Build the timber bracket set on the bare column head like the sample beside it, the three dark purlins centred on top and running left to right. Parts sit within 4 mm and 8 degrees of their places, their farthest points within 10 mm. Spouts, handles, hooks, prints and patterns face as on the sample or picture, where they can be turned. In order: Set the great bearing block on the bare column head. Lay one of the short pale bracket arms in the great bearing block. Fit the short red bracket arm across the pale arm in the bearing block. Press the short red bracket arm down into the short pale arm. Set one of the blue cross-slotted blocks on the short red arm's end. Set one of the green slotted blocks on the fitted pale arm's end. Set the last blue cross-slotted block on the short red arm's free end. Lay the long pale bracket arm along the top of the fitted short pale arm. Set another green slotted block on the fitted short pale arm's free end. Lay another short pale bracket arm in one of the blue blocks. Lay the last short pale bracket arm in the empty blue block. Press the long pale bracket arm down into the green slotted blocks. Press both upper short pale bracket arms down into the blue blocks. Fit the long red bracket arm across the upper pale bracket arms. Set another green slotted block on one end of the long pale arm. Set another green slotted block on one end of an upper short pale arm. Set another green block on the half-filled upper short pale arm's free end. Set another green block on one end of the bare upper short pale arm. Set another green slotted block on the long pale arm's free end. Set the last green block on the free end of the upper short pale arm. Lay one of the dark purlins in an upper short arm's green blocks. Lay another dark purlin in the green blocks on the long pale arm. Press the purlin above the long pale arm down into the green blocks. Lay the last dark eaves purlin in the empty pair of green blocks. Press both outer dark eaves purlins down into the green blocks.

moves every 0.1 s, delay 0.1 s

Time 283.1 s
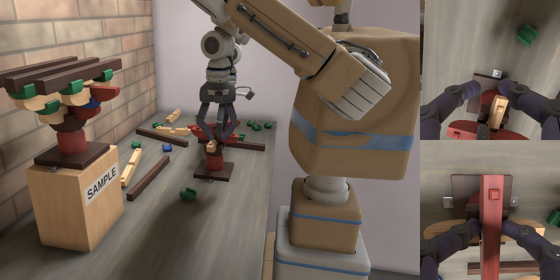C521 R507584484493599489476488404019t500482646i500518646e527497540 L503575455500600500400500496016t500516646i500483646e502487404

R502492500t500481500i500519500 Lt500496500i500504500
R501485500i500512500 Lt500496500i500504500
R499478502t500498500i500503500 Li500504500
R495473506500499501500 Lt500494498i500509497
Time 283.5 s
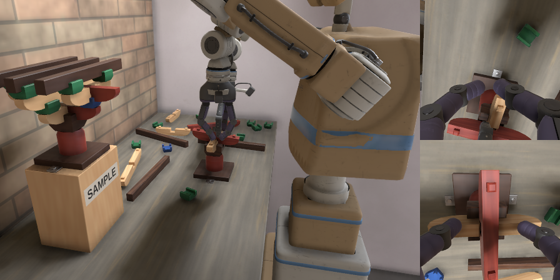C521 R507580484493599489476488404059t500462646i500537646e528495540 L503575455500600500400500496007t500511646i500488646e502487404

R486472514501497501500 L501498504t500500501i500502500
R476476523502495502500 L501498508501501500500t500494498i500508497
R467486530503493503500 L501498514502502500500t500502501i500498502
R463496534503491504500e503498507 L500497519503503500500
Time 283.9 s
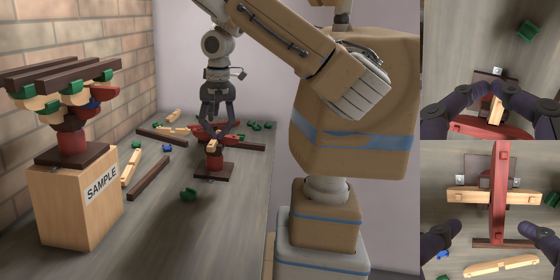C521 R499570491491599490482489402059t500462646i500537646e532489543 L503574457500600501400500497000t500507645i500493645e502487405

R462506535503490505500e500502506 L500497523505505500500
R464513534504489506500 L500497524507507500500
R467519531504488506500 L500497523508508500500i500499500
R467523530504488507500 L500498521509508500500
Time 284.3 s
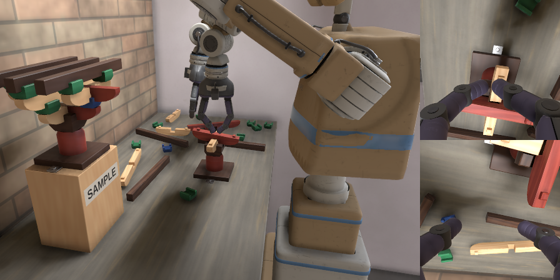C521 R483573506486599493498493400059t500462646i500537646e532490546 L503574467501600508400501505003t500510646i500491647e502488409

R469527528503489507500 L500499521509508500500
R471531527502489507500 L500499521508508500500
R472534526502490506500 L500501523507508499500
R473537525502492505500 L501504524507507499500
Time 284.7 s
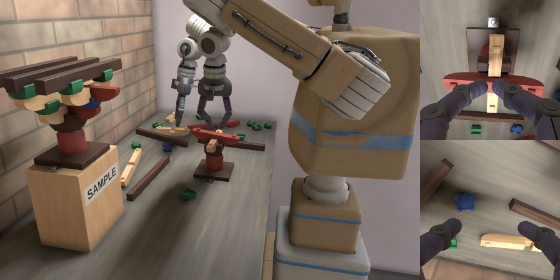C521 R470586518479598494515497401059t500462646i500537646e529498550 L502574477503598520401500517003t500510646i500490647e501490410

R479535519501495504500 L500506518505504499500
R485531514501497503500 L500506510503502500500
R492522507 L501505504
R497514502 L502504501
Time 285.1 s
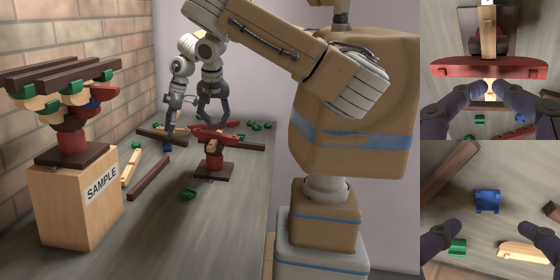C521 R461600527476597494522500402059t500462646i500537646e526509551 L502576484506597525403500523003t500510646i500490647e500494413

R500505500
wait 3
R501499499
hold
L500499499
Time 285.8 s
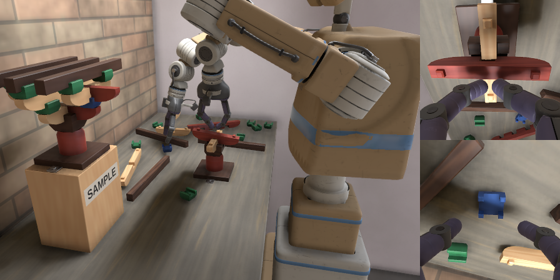C521 R460602527475597494521500402059t500462646i500537646e525512551 L502577484506597525403500523003t500510646i500490647e500494413

hold
hold
hold
R502506499t500505500i500495500 L503499498
R502514498500499500500 L504500498
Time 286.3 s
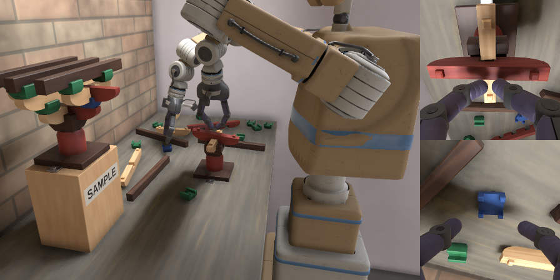C521 R460602527475597494522500402059t500462646i500537646e525512551 L502577484506597525403500522003t500510646i500490647e500495413

R502519498t500505500i500495500 L504502498500500499500
R502518499t500505500i500495500 L504503498
R501515500500500501500t500505500i500495500 L503505498
R502510500t500505500i500495500 L502508498
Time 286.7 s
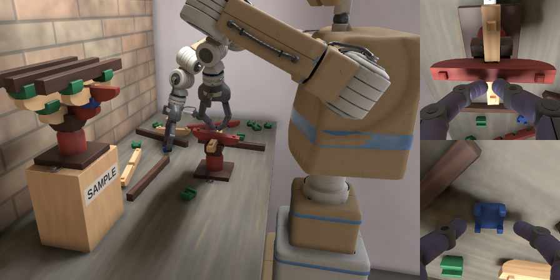C521 R460610527475597494522500403047t500468646i500532646e524517550 L503579484506597525403501523003t500510646i500490647e499495413

R501504499t500505500i500495500 L502509499
Rt500505500i500495500 L501510499
Rt500504500i500495500 L501512499
Rt500504500i500495500 L501515499t500502501
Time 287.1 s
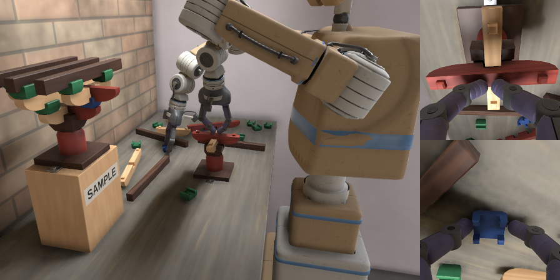C521 R460613526475597494522500403035t500475646i500526646e523519550 L503581484506596526403500522003t500509645i500490646e498497413

Rt500505500i500495500 L501518499
Rt500505499i500492498 L501519499t500498499i500507498
Rt500516494i500476490 L501519499t500497500i500508498
Rt500525488i500462480
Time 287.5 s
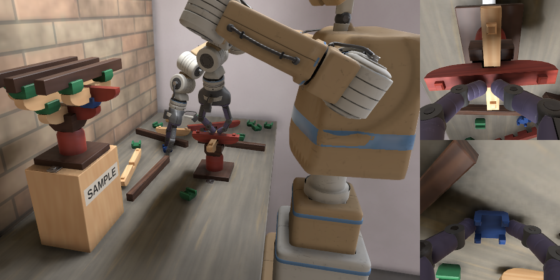C521 R461613526475597494522500403030t500477646i500524647e523519550 L503581484506596526403499522003t500509644i500490645e498498413

Rt500527486i500460478
Rt500528487i500460479
R501498500t500527487
Ri500459478
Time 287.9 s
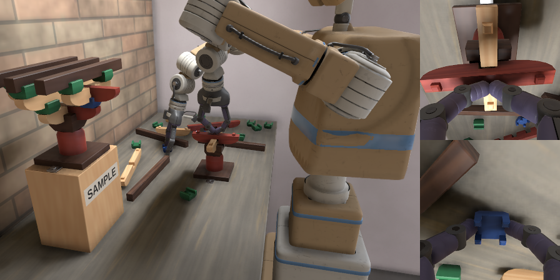C521 R460613526475597494522500403027t500479645i500522646e523519550 L502582485505596526402499522000t500507642i500493643e498498414

L504515497
L504510497
L504507497499501499500
L503504497499502499500
L502503497499503499500
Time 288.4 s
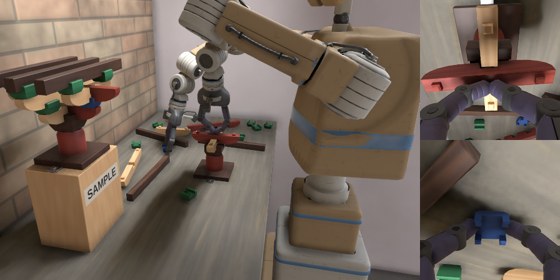C521 R460613527475597494522500403026t500479645i500522646e523519550 L503581484505596526403499523000t500507643i500494644e498497413

L501503498499504499500
L501503498500504499500
L501503498
L500503498
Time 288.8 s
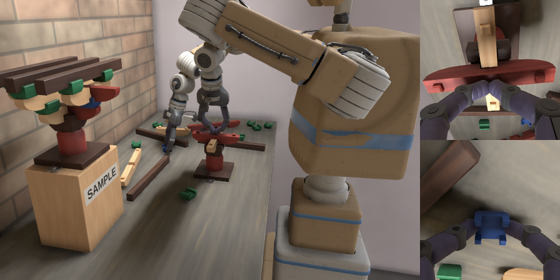C521 R460613527475597494522500403026t500479645i500522646e523519550 L502581484507596526404500528000t500506644i500493645e498497413

L501503498499501500500e501500503
L501503498e501500503
Le500502502
hold
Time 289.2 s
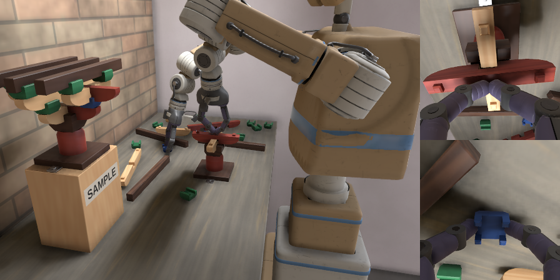C521 R460613527475597494522500403026t500479645i500522646e523519550 L502581484508597525404500529000t500506644i500493645e499497413

R501496499 L501502498t500501500i500502499
R501492500 L501500498t500508502i500495501
R502488499 L501496498t500515503i500487502
R504486496500499500500 L501492499500501500500t500516502i500484502
R508483492500496500500 L501491499500504500500t500513501
